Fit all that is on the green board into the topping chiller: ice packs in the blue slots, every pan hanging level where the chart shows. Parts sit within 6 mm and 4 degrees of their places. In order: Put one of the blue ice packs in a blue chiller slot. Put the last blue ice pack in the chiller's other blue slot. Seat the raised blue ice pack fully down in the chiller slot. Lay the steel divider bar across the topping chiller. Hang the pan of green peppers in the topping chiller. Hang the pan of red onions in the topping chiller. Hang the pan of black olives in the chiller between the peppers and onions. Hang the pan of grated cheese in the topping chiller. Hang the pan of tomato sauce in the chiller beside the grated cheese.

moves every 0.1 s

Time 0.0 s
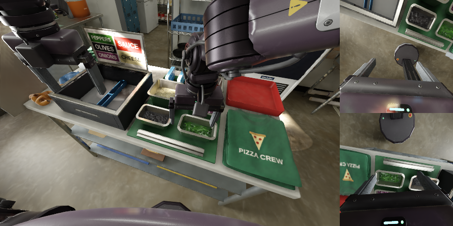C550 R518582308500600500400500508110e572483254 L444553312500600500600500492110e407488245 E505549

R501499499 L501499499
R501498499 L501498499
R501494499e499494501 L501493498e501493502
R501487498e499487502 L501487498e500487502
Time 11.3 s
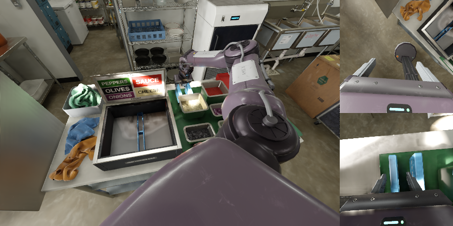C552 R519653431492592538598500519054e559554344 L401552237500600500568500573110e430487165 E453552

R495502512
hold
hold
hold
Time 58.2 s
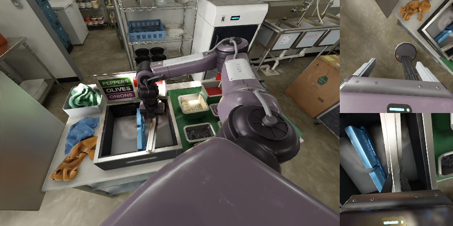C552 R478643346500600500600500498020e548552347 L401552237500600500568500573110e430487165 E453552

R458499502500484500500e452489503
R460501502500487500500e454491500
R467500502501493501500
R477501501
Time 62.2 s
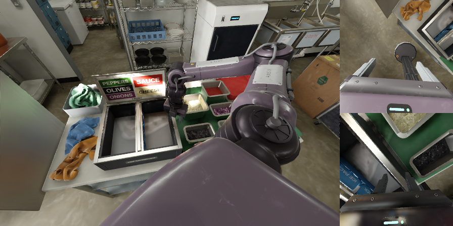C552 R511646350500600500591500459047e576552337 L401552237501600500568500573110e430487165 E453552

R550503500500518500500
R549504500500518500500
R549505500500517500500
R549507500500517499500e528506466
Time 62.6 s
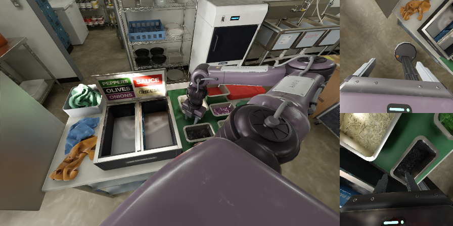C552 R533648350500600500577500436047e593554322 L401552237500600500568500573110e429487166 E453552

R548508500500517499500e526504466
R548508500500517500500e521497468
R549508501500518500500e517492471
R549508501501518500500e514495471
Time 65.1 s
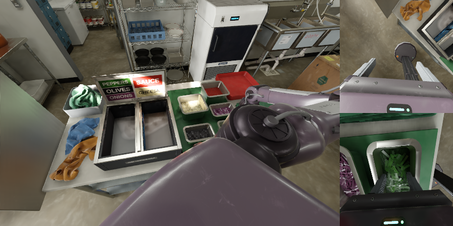C552 R597671352500600500519500402055e608556294 L400553237500600500568500573110e428488166 E453552

hold
hold
hold
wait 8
R500497499
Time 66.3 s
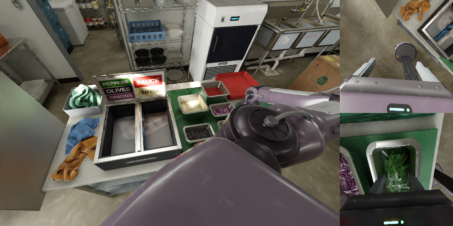C552 R597671352500600500519500402062e608556294 L400553237500600500568500573110e428488166 E453552

R498488499e501500497
R494475499e503496491 Le502502502
R487463500e503493491
R479457500e503492492
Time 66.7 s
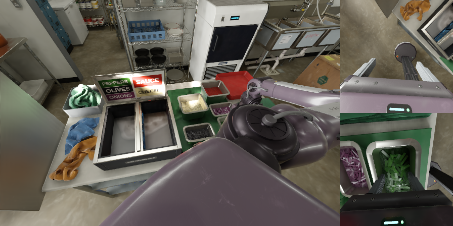C552 R592658353500600500519500402062e608554290 L400552237500600500568500573110e428488166 E453552

R468461502e501495500
R459469503e497492511 Le500501501
R453477505e494488521
R450484504e490487529
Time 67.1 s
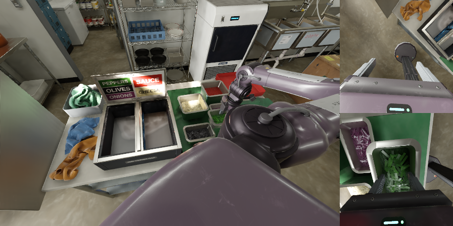C552 R577647355500600500519500402062e608549294 L400552237500600500568500573110e428487166 E453552

R449486504e489488530
R449486503e486493532
R449486503e484495533
R450486503e483500533
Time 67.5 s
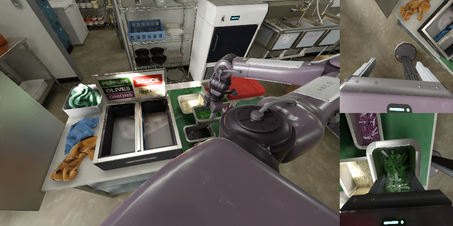C552 R554641357500600500519500402062e602545308 L401552237500600500568500573110e429487166 E453552

R449487503e480504534
R448487504500501500500
R449490503
R450492505
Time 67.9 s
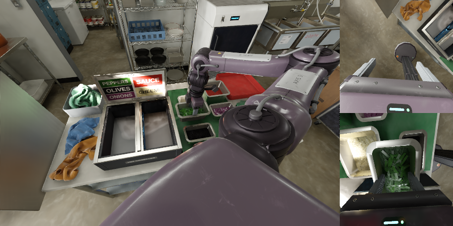C552 R528636359501600500518499402062e592549323 L401552237500600500568500573110e429488166 E453552

R458495503
R466496501
R471496500
R466496502e472501520 Le499500502
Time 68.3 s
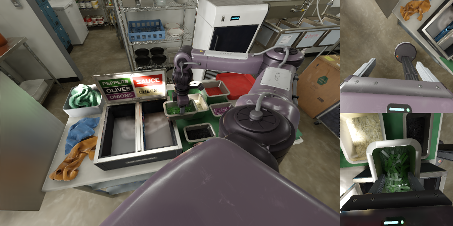C552 R515635360501600499518499402062e581553333 L401552237500600500568500573110e429488165 E453552

R456496503e462496525
R446495506e452492527
R445496504e448488523 Le498500502
R447497503e448482517
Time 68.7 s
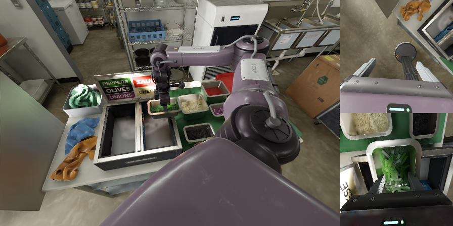C552 R490634362501600499518499402062e562550344 L401552237500600500568500573110e429487165 E453552

R447496503e447479513 Le502499503
R449495504e445480508
R450496503e444485504
R450498503e443489499
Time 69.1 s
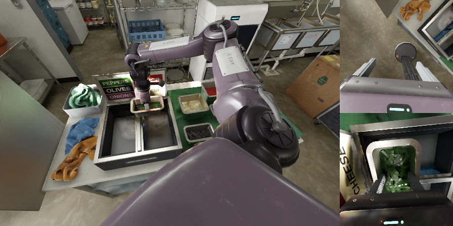C552 R471634365501600499518499402062e538542348 L401552237500600500568500573110e430487165 E453552

R448498504e443494495
R447498504e444501491
R447498503e442504486
R449501503e440507480
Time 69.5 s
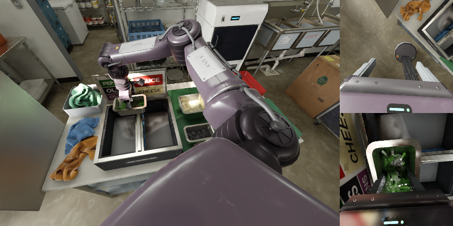C552 R447634367501600499518499402062e513541344 L401552237500600500568500573110e430487165 E453552

R451506504
R461516503
R476528501
R491533501
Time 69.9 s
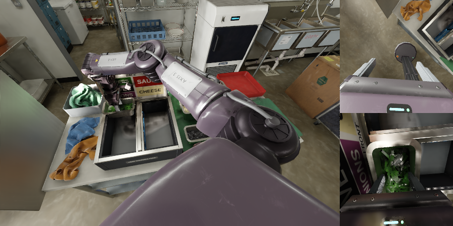C552 R429644369501600499518499402062e492549333 L402552236501600500568500573110e431487165 E453552

R500528501
R504517500
R504506499
hold
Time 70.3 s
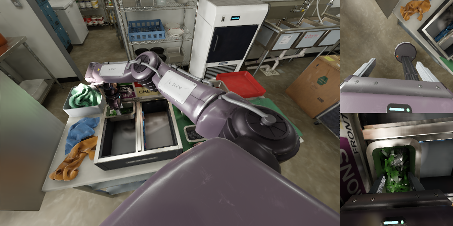C552 R428651369500600500518500402062e488556330 L402552236500600500568500573110e430487164 E453552

hold
hold
hold
hold
hold
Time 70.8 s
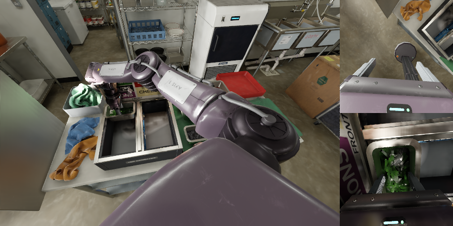C552 R428651369501600500518500402062e488556330 L401552236501600500568500573110e431487165 E453552

hold
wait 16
R503499499
R503505500500500501500
R504510501
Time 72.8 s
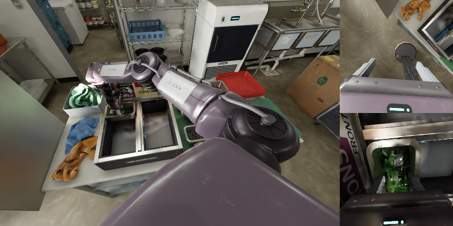C552 R428652370500600500518500402062e488557330 L401552236501600500568500573110e431487165 E453552

R504510501
R502508500
R502507498
R502504498
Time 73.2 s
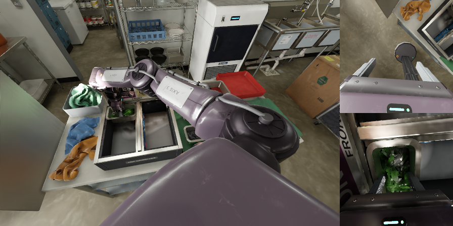C552 R429656370500600499518500402062e487561328 L401552236501600500568500573110e430487165 E453552

R503501499
hold
hold
hold
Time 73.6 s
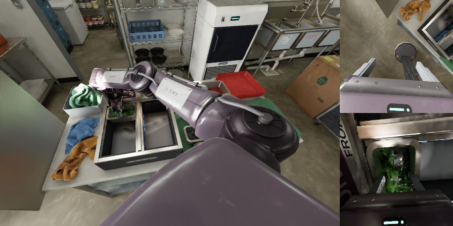C552 R428657371500600500518500402062e486561328 L401552237501600500568500573110e430487165 E453552

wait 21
R503499498500500500486
hold
R504498498
hold
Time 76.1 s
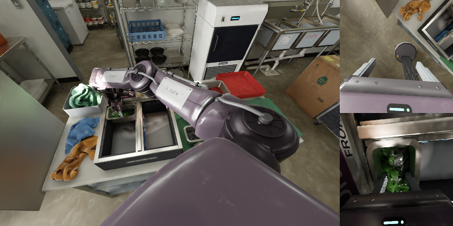C552 R428657371500600500518500402048e486561328 L401552237501600500568500573110e430487165 E453552

R503498498
R503497498
R503496498
R503493498
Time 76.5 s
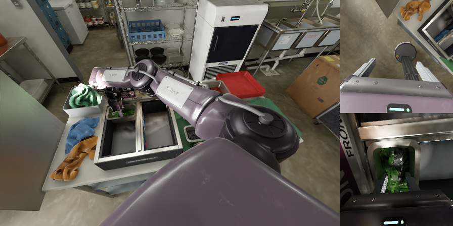C552 R428656371500600500518500402048e487560329 L401552237501600500568500573110e430487165 E453552

R505487498
R510480499
R524476501
R538474502
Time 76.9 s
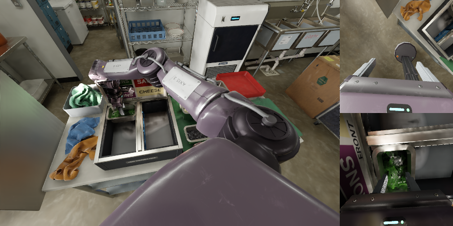C552 R433649371500600500518500402048e495553336 L401552237501600500568499573110e431487165 E453552

R548481503
R552492504499500500500
R553498504
R552499503
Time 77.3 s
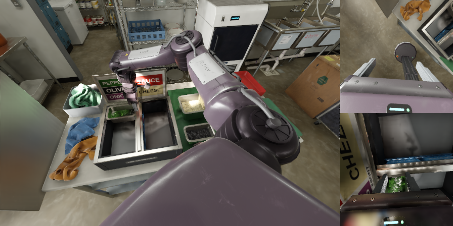C552 R454643373499600500518500402048e519547346 L401552236501600500568500573110e430487165 E453552

R552501503
R552501503e542495503
R552501503
R553501504
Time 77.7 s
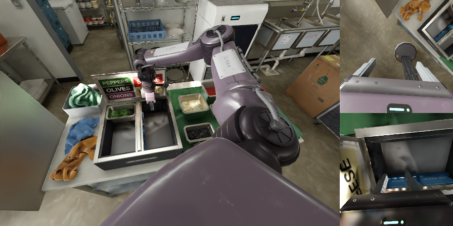C552 R477644375500600500518500402048e541545348 L401552237501600500568500573110e430487165 E453552

R553501504
R552502504
R552501504
R552501503
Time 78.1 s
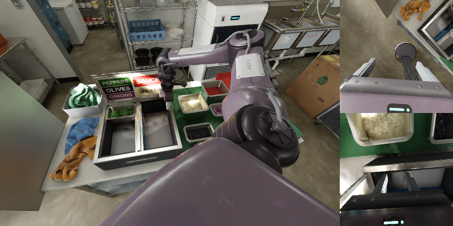C552 R500645377499600500518500402048e561547344 L401552237501600500568500573110e430487165 E453552

R552502503
R551502504
R552503503
R552503503
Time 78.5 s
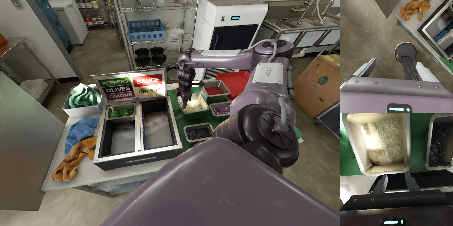C552 R524646380499600499518500402048e577551336 L401552237501600500568500573110e430487165 E453552

R551503503
R551503504
R551504504
R551504503
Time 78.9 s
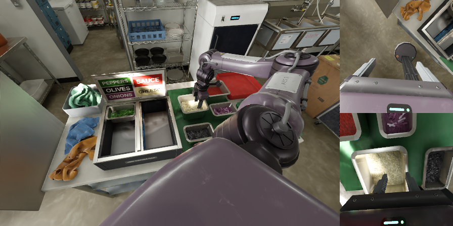C552 R546648382499600499518499402048e589555327 L401552237500600500568500573110e429487166 E453552

R552503503
R552504504
R551507504e507497493
R549510503
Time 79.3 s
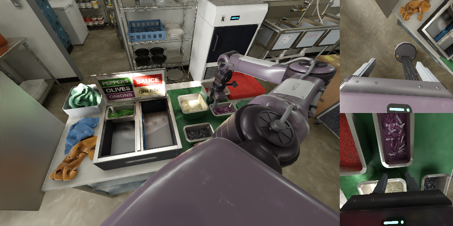C552 R569651384499600499518499402048e594556320 L401552237500600500568500573110e429487166 E453552

R546514503
R543516503
R535513502
R525509501
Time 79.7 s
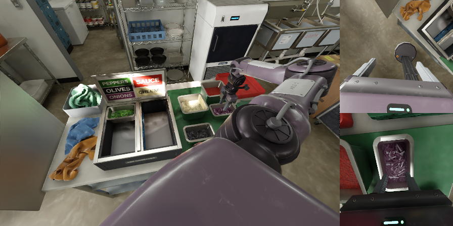C552 R588658386499600499518499402048e594555320 L400552237500600500568500573110e429488165 E453552

R513504500
R504500499
R500499498
hold
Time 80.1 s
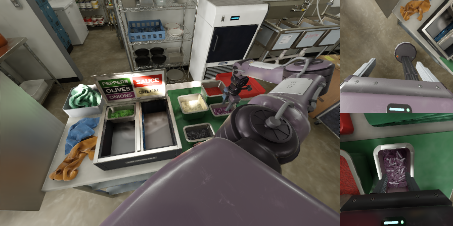C552 R592660386500600499518499402048e594555321 L400552237500600500568500573110e429488165 E453552

hold
hold
R498506499
R495513500501499499500
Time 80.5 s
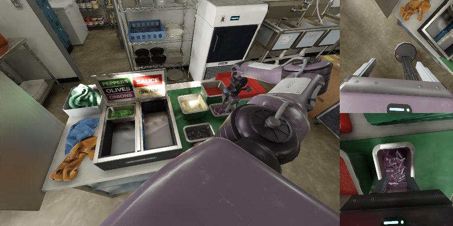C552 R591662386500600500518500402048e593555321 L400552237500600500568500573110e429488166 E453552

R496515500
R499515498
R500512498
R500509498500500500528
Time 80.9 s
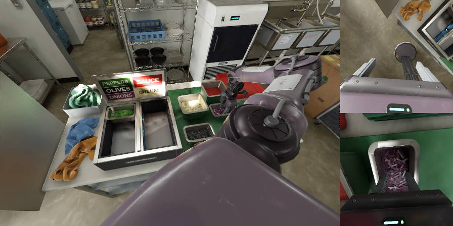C552 R590668386501600500519500402048e591555324 L400552237500600500568500573110e429487165 E453552

R500505498
R501502498
R500500499
hold
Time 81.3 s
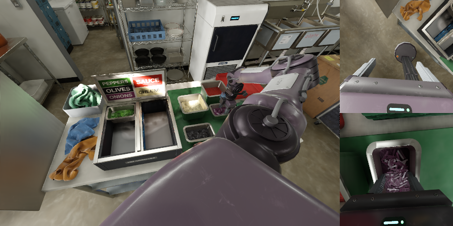C552 R590670386501600500519500402061e589555326 L401552237500600500568500573110e429488165 E453552

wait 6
R499498499
hold
hold
hold
hold
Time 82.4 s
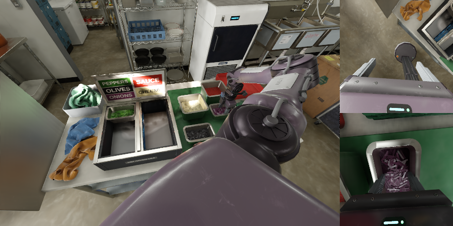C552 R590670386501600500519500402062e589555326 L400552237500600500568500573110e429487165 E453552

R500496498
R500486498
R499473498
R498459497
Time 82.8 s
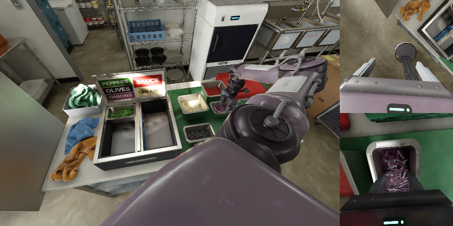C552 R590664386501600500519500402062e592555322 L400552237500600500568500573110e429487165 E453552

R495450496
R486449492e512492484
R477455488e509487487
R465469483e506487492
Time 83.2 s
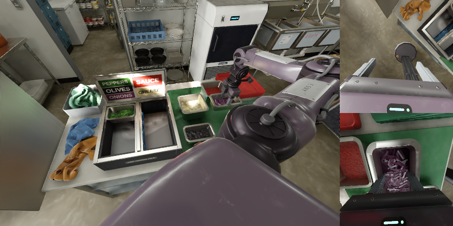C552 R582642383501600500519500402062e598552315 L400553237500600500568500573110e428488165 E453552

R454483479e501486496
R450490478e499486501
R451494476e496486504
R450494477500501501500e495491507
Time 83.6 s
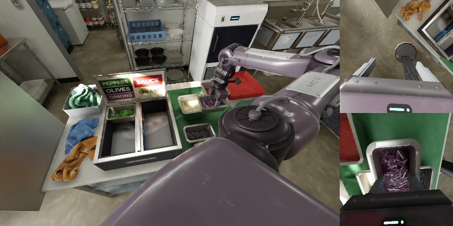C552 R561639373501600500519500402062e598545314 L401552237501600500568500573110e429487165 E453552

R451495475e494496509
R450493477
R451495475
R449494477
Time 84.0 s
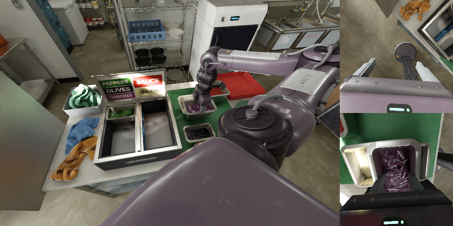C552 R538637363501600500518500402062e595546320 L401553237500600500568500573110e429488165 E453552

R450495477
R451495477
R453495477
R466496483
